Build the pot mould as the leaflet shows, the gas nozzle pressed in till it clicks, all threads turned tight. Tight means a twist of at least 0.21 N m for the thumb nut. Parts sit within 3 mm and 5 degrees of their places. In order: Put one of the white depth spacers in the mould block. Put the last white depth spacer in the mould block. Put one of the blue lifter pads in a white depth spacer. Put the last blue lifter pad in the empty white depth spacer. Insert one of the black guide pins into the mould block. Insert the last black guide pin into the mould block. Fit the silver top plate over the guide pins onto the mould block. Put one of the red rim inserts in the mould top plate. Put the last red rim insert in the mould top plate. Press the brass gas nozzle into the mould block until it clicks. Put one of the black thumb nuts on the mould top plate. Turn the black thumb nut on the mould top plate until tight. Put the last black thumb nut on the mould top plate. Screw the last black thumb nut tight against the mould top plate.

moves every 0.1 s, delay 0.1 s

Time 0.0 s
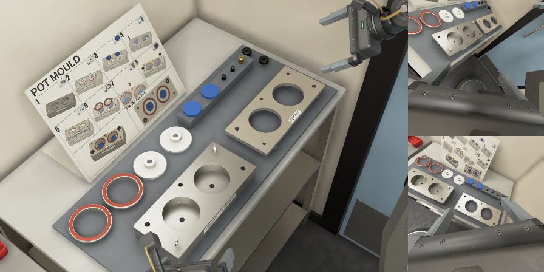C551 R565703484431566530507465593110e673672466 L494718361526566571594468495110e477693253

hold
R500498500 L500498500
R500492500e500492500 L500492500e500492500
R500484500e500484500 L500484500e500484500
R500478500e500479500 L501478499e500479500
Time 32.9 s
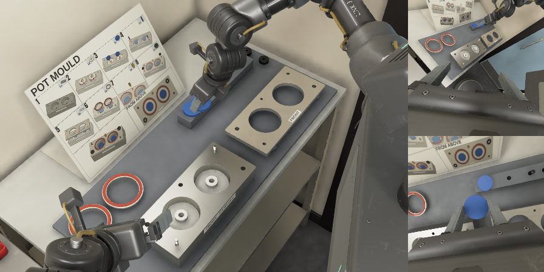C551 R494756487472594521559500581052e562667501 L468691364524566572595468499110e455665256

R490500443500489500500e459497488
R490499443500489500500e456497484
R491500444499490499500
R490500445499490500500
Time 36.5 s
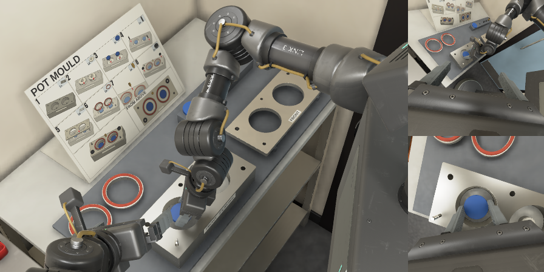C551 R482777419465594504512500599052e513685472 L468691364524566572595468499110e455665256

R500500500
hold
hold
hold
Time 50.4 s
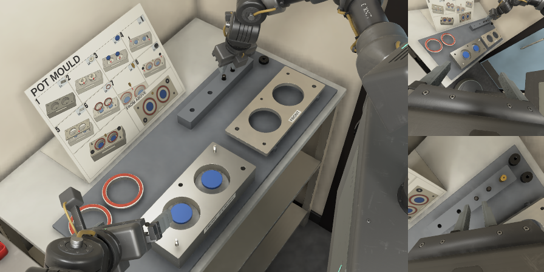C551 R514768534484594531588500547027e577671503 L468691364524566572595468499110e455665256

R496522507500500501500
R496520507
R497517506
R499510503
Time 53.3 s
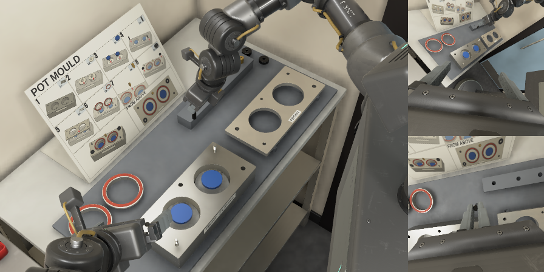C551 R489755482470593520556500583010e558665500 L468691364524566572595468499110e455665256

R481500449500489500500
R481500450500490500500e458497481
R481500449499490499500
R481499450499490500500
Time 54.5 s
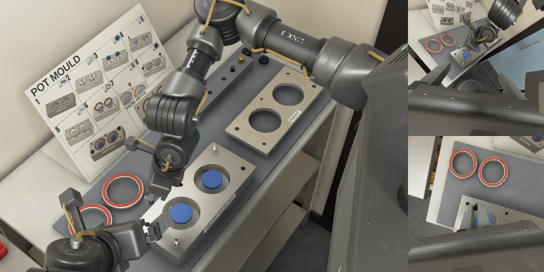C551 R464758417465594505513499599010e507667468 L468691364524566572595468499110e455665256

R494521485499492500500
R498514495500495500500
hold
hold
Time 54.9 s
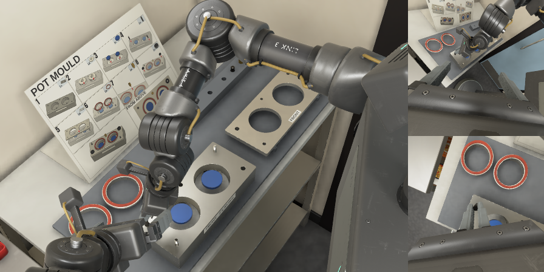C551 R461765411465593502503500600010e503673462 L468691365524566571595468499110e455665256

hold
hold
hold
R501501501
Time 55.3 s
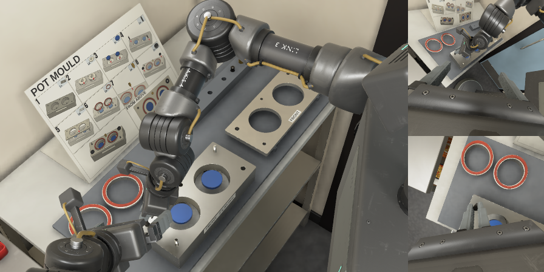C551 R461765411464593502503499600010e504673463 L468691364524566572595468499110e455665256

R502503501
R502505501
R501505500
R501506500
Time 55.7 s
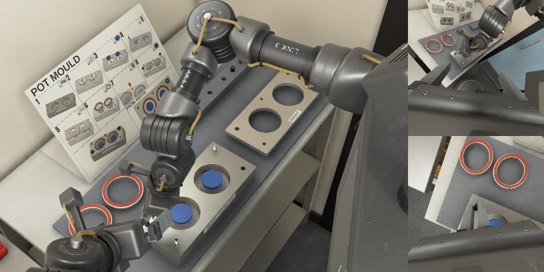C551 R462766411464593502503499600010e504674463 L468691364524566572595468499110e455665256

R501506500
R500505500
R500505500
R500506500
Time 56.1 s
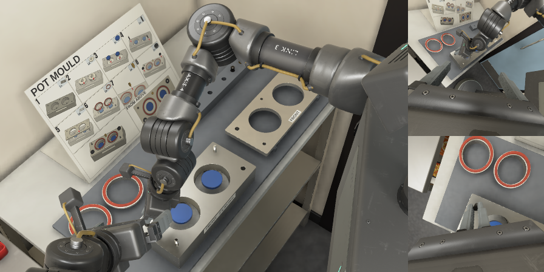C551 R462769411464593502503500600010e504676463 L468691364524566572595468499110e455665256

R500506500
R500506500
R501505500
R501505500
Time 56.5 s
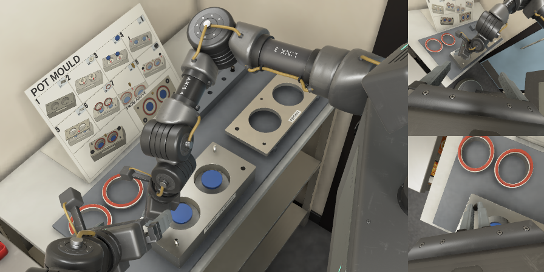C551 R462771411464593502503499600010e504678463 L468691364524566572595468499110e455665256

R500505500
R500505500
R500503500
hold
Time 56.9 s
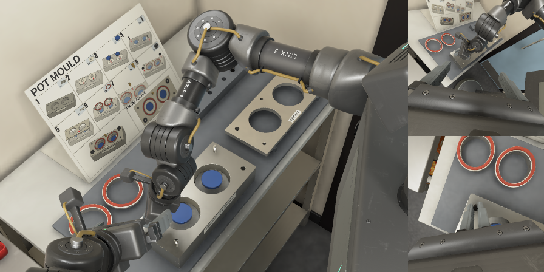C551 R462773411464593502504500600010e504680462 L468691364524566572595468499110e455665256

hold
R500500500
hold
hold
hold
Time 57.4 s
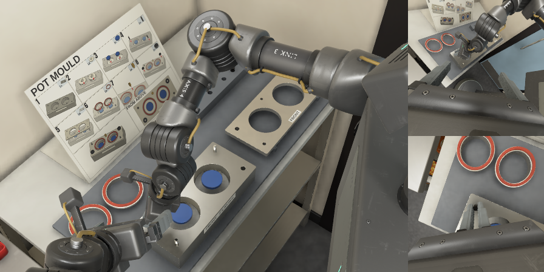C551 R462773411464593502503499600010e504680462 L468691364524566572595468499110e455665256

hold
R500500500500500500512
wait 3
R500495500
R501485501500501500500
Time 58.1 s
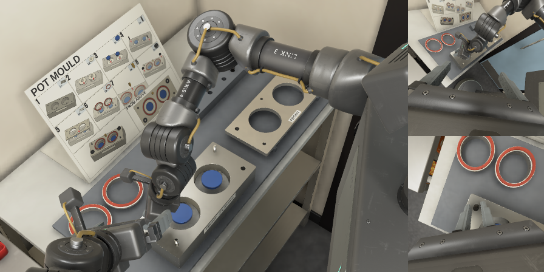C551 R462773411464593502503500600022e504680462 L468691364524566572595468499110e455665256

R504479508499504500500
R511479524499509500500
R517484538500512500500
R520492546500512500500
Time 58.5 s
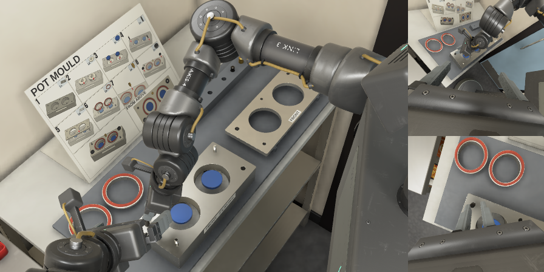C551 R464766416465593503510500599022e507675467 L468691364524566572595467498110e455665256

R522498550500511500500
R522500550500511500500e534495532
R523500550500511500500e537494532
R522500550500512500500
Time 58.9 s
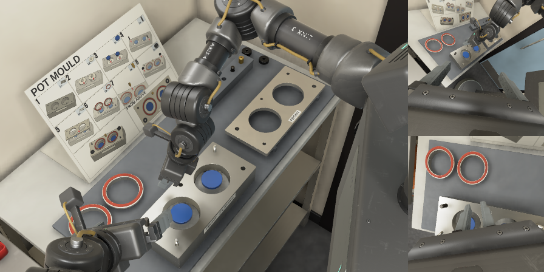C551 R473764436465593509527500596022e520672480 L468691365524566572595468498110e455665256

R523500550500512499500
R522500550500512499500
R522500550501512500503
R522501549501511500500
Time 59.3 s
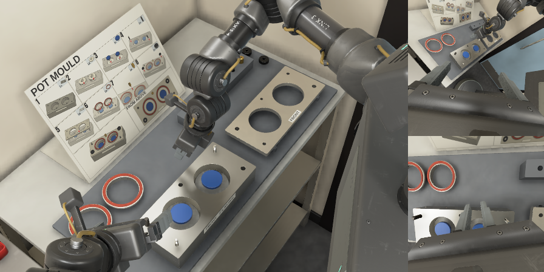C551 R483764458468594515544501590022e538671492 L468691364524566572595468499110e455665256

R523500550500511500500e542495515
R523500550500512500500
R523500550500512500500
R523500549500511500500
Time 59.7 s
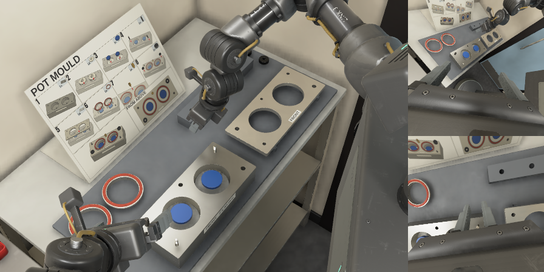C551 R493764479471594520558500581025e556670499 L468691364524566572595468498110e455665256

R523500550500512500500
R522500549501512500500
R522500549501512500500
R522499549500511500500
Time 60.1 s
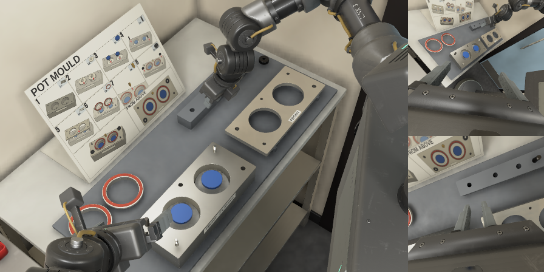C551 R503764500475594525572500570025e572670502 L468691364524566572595468499110e455665256

R523500549500511500503
R523500549501511500500
R522501550501511500500
R520502549500510500500e506499500
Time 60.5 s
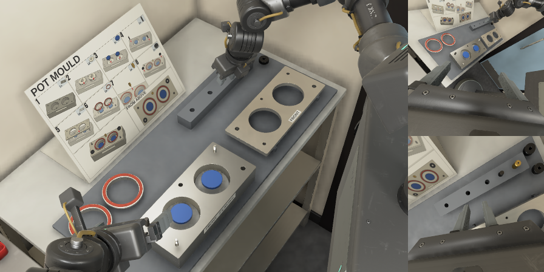C551 R513764522480594529582500557028e582670503 L468691364524566572595468499110e455665256

R517504544500510500500e500498500
R510506533501510500500
R504507520501508500500
R501504508
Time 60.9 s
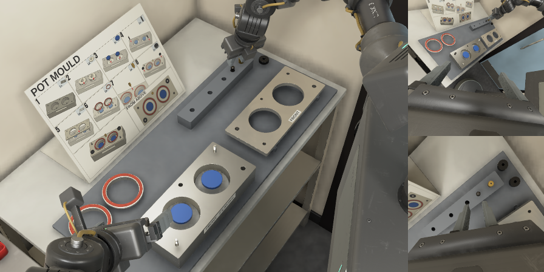C551 R520766540484594532590500544028e583670503 L468691364524566572595468499110e455665256

hold
hold
hold
hold
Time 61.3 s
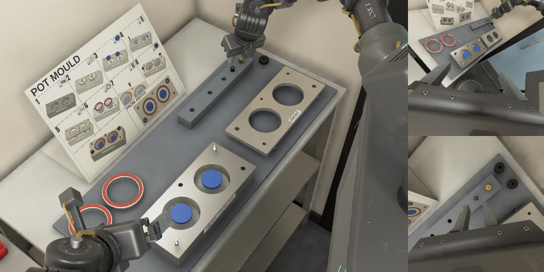C551 R521767542486593532591500541028e581671503 L468691364524566572595468499110e455665256

R498509503
R497518506
R496523507
R497522507
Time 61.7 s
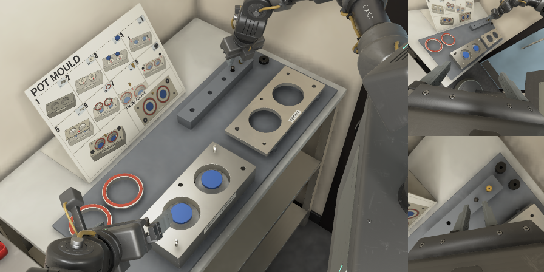C551 R520771543485593533591500541028e579672503 L468691364524566572595468499110e455665256

R497520507
R497517505
R499510503
hold
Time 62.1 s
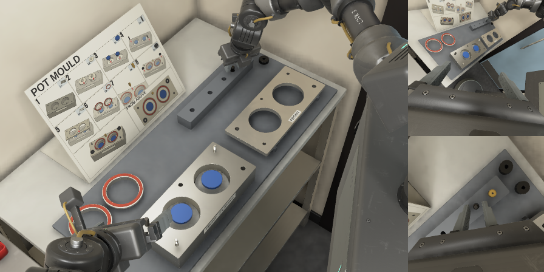C551 R519780546486594532591500541028e573676502 L468691364524566572595468499110e455665256

hold
R500500500500500500472
R500500500
hold
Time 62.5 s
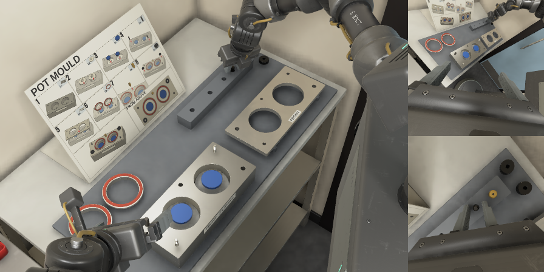C551 R519780547485593532591500541028e572677502 L468691364524566572595468499110e455665256

hold
hold
hold
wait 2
R500487500
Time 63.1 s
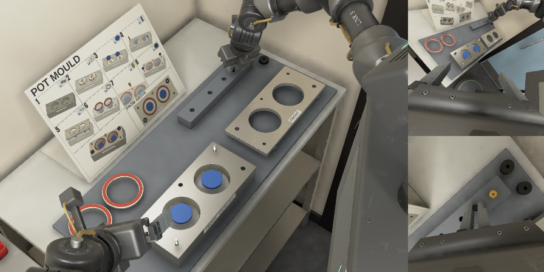C551 R519780547486594532591500541010e572677502 L468691364524566572595468499110e455665256

R500475499
R500468499500497500500
R500466497500492500500
R499468493500486500500
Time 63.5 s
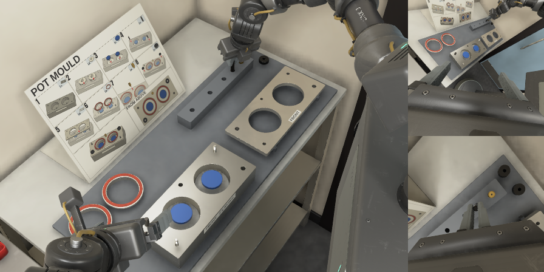C551 R519772546485593532591500543010e576673502 L468691364524566572595468499110e455665256

R499471488500483500500
R500476482500482500500
R500481477500482500500
R500487470500481500500
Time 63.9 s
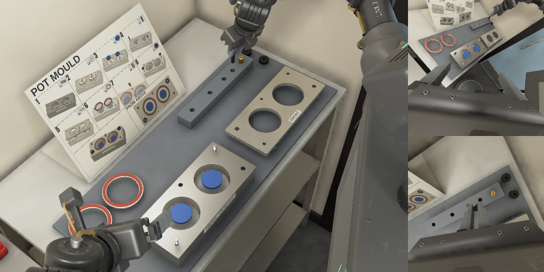C551 R518759542478593528578500562010e586669503 L468691364524566572595468498110e455665256

R500491465499481500500
R500495460499481500500
R501498458499482500500
R501500456500481500500
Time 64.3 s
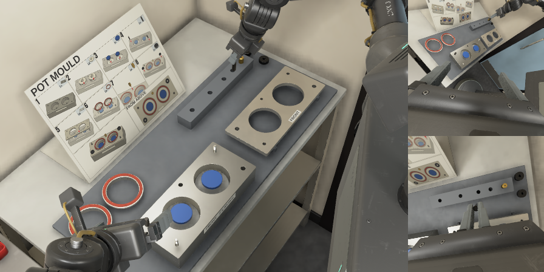C551 R518755527471593521558500581010e595669502 L468691364524566572595468498110e455665256

R501501457500481500500
R502501457499482500500
R501500457499482500500
R501500456500481500500
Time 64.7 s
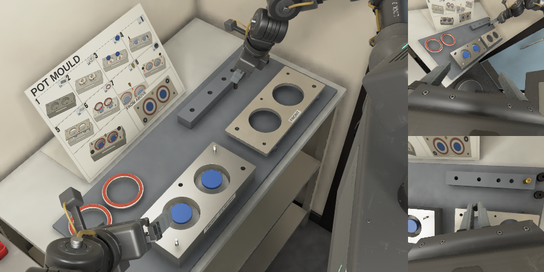C551 R518755509466593512533500594010e599669501 L468691364524566572595468499110e455665256

R501500457500481500500
R502500456499481500500
R502500457499482500500
R502500456500481500500
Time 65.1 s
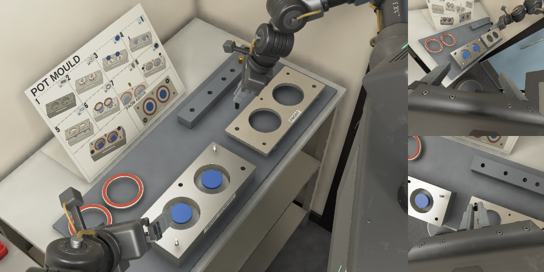C551 R519755490464593503506500600010e600669501 L468691364524566572595468499110e455665256

R502500457500481500500
R502500456499482500500
R502501454499482500500
R502504456500481500500e477499503 Le500500499
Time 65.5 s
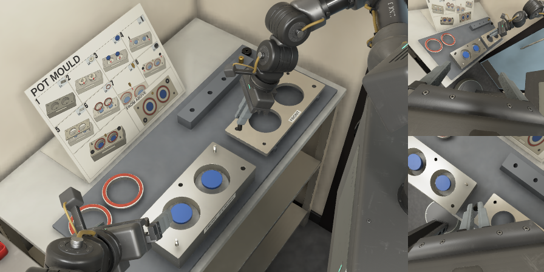C551 R519755471465593493478500598010e596669501 L468691364524566572595468499110e455665256

R502508460500481500500e474500502
R501512469500482500500e478502503
R502516477500482500500e482505501
R502516487499485500500e488503500
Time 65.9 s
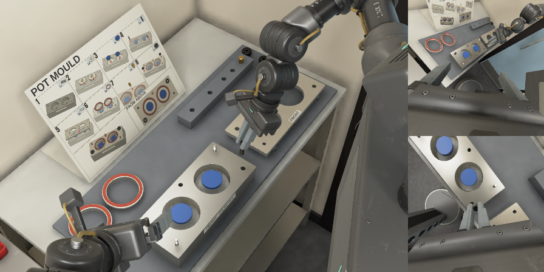C551 R520759454468593484452499588010e586670503 L468691364524566572595468499110e455666256

R502514494499489500500e492503499
R501508498500494500500e496504499
Re499502500
R500500500
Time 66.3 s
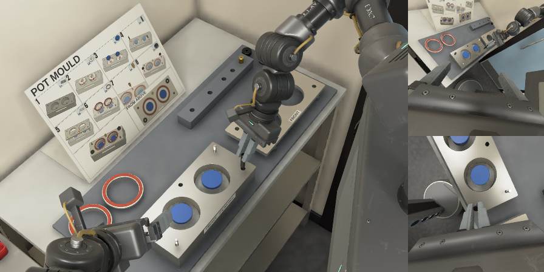C551 R520764450472593478438500579010e582672503 L468691364524566571595468499110e455665256

hold
hold
R500502500
R501504501
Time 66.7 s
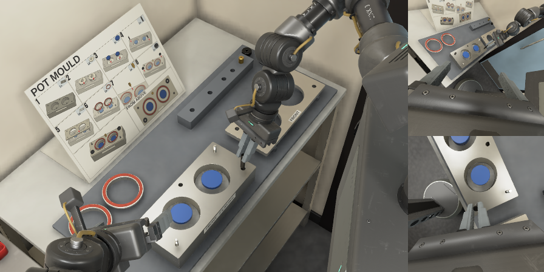C551 R520765450472593478438500578010e582672503 L468691364524566572595468499110e455665256

R502505501
R501505500
R500506500
R500506500
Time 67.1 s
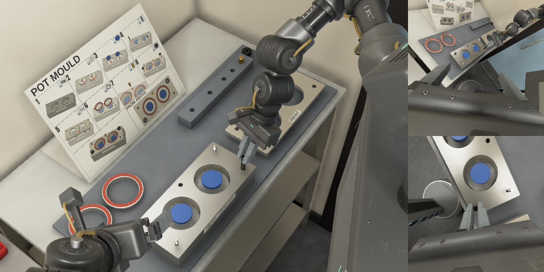C551 R521767451472593478438500579010e582672503 L468691364524566572595468499110e455665256

R500505500
R500505500
R500506500
R500506500
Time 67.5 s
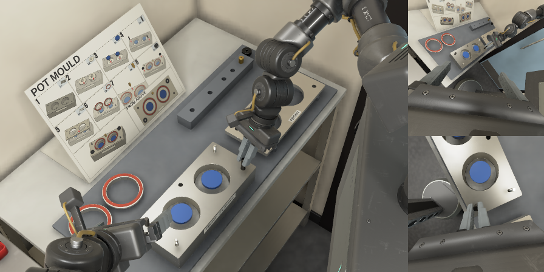C551 R521769451472593478438500578010e581673503 L468691364524566572595468499110e455665256

R500505500
R500505500
R500505500
R500505500
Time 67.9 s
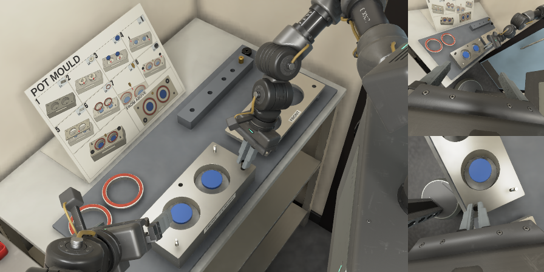C551 R521772451472593478438500579010e580674502 L468691364524566572595468499110e455665256

R500504500
hold
R500502500
hold
hold
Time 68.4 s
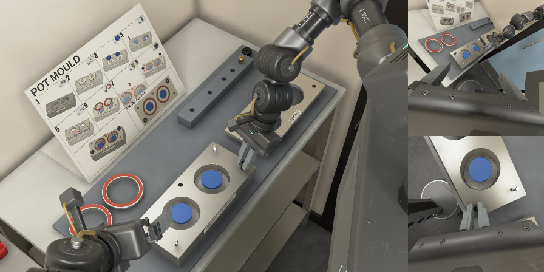C551 R521773451471593478438500579010e579675502 L468691364524566572595468498110e455665256

R500500500
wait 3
R500500500500500500512
hold
hold
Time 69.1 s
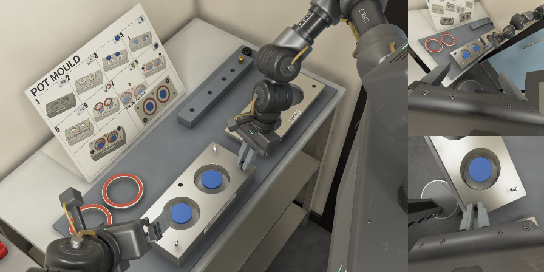C551 R521773451472593478438500579011e579675502 L468691364524566572595468499110e455665256

hold
R500496500
R500488500500501500500
R501482501500504500503
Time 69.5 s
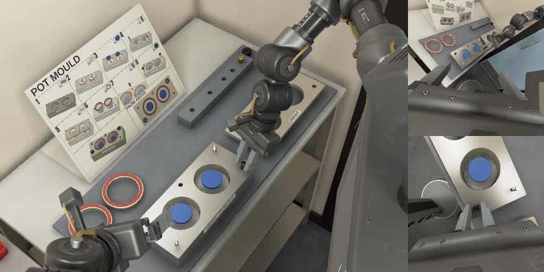C551 R521772451472593478438500579022e580675502 L468691364524566572595468499110e455665256

R503482505500510500500
R506486512500516499503
R511490520500518499500
R516494527500518499504
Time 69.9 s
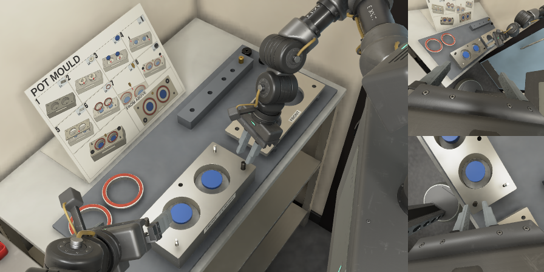C551 R522765453469593482450500586029e585672502 L468691364524566572595468498110e455665256

R521497534500519499500
R522498537500518500503
R521499535500518500500
R520500534500519499503
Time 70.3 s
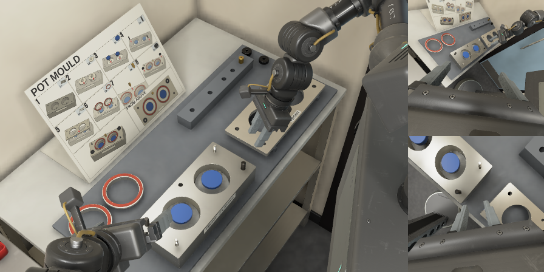C551 R530764467466594490475501597036e602670500 L468691364524566572595468498110e455665256

R519501532500518499500
R519500532501518499503e527500490
R519500531501518499500e525501491
R520500533500519500503e523499490
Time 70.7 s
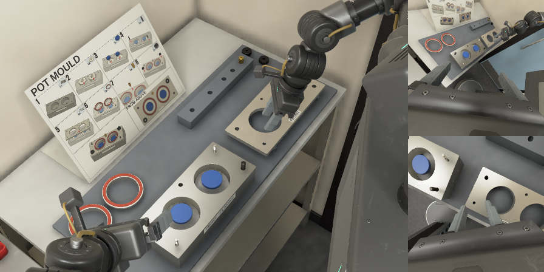C551 R539764481466594500502501600042e615669496 L468691364524566572595468499110e455665256

R521501534500518499500e522500491
R520503535501518499504e517501492
R517505533501518499500
R515509528500518499500
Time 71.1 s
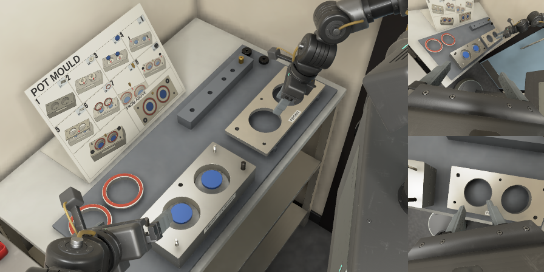C551 R548764495468594509529501596049e624669492 L468691364524566572595468498110e455665256

R509511523500518500500
R506513517501517500500
R502512510501514499500
R500509505500510499500
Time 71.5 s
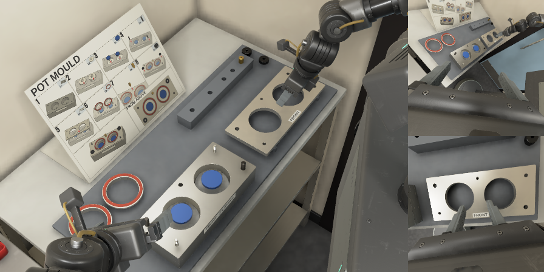C551 R552769506472595517553500585049e624669492 L468691364524566572595468499110e455665256

R499504501
R500501500
hold
hold
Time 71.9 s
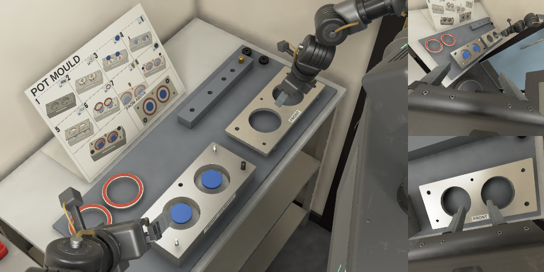C551 R552771507475595519561500580049e621669494 L468691364524566572595468499110e455665256

R498509501
R495518503
R493522505500501501500
R493522505
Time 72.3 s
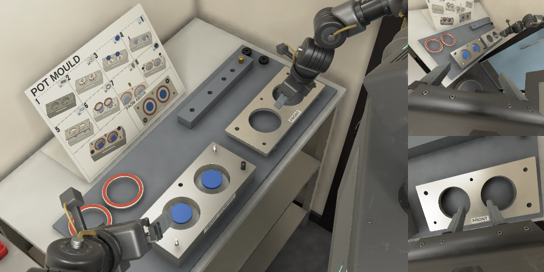C551 R552775508475595519561500580049e618670495 L468691364524566572595468499110e455665256

R495520504
R495517503
R497510501
hold
